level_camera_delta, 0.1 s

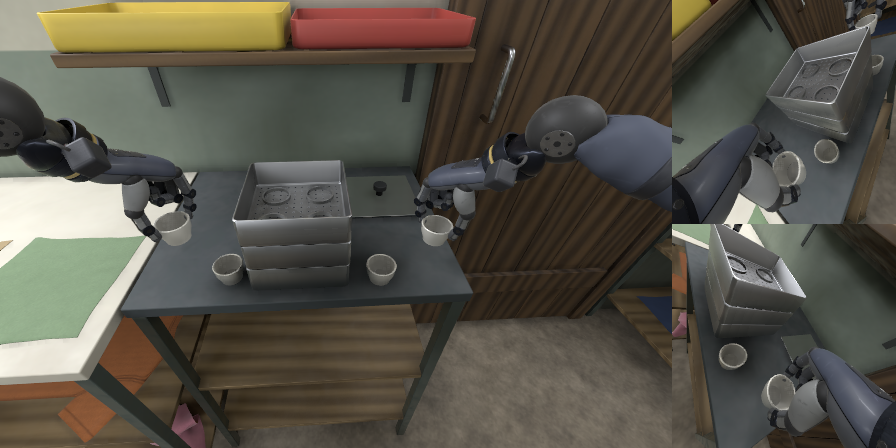R 174 330 392, 0 100 0, -69 0 72, 28, tips 15 17 124, 15 75 126, 6 45 63, -10 43 57, -22 42 52. L -253 294 356, 0 100 0, -49 0 -87, 28, tips 15 -17 124, 15 -74 125, 6 -45 63, -10 -42 57, -22 -41 51. Base. Head 0 40. Camera 422, 0 64 77, 100 0 0

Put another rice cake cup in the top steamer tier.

R495486505500500500485t501509499i502491499m500500501r500499500l500500500 L514470514500506500485t501492499i501508499m500500501r500500500l500500501 B500500500 E501500
